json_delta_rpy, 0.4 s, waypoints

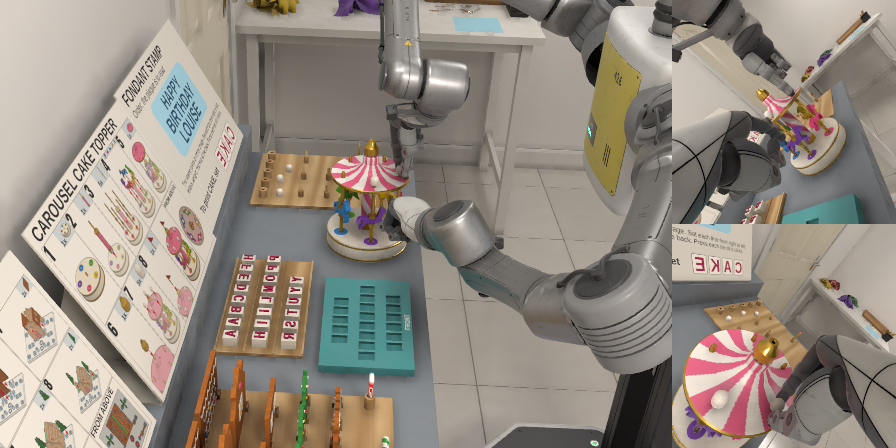R 461 -62 1070, 0 0 -100, 31 -95 0, 3, tips 16 36 134, 17 63 136, 7 48 73, -11 45 65. L 472 118 1009, 30 -34 -89, -28 86 -42, 0, tips 27 -85 102, 31 -119 131, 5 -44 70, -10 -41 63. Base. Camera 560 1314 1768, 1 -86 -51, -100 -3 3

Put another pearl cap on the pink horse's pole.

{"right": {"position": {"x": 0.2, "y": 0.0, "z": 0.1}, "grip": 0.04, "thumb": {"thumb_x": 0.0, "thumb_y": -1.0, "thumb_z": 0.0}, "index": {"index_x": -0.1, "index_y": 1.1, "index_z": 0.0}, "middle": {"middle_x": 0.1, "middle_y": -0.1, "middle_z": -0.5}, "ring": {"ring_x": 0.0, "ring_y": 0.0, "ring_z": 0.1}}, "left": {"position": {"x": 0.1, "y": 0.1, "z": -0.1}, "thumb": {"thumb_x": 0.2, "thumb_y": 0.2, "thumb_z": 0.3}, "index": {"index_x": 0.1, "index_y": 0.2, "index_z": 0.3}, "middle": {"middle_x": 0.1, "middle_y": 0.1, "middle_z": -0.5}, "ring": {"ring_x": 0.0, "ring_y": -0.1, "ring_z": 0.0}}, "base": {"forward": -0.1, "left": 0.1, "turn_left": 0.0}}
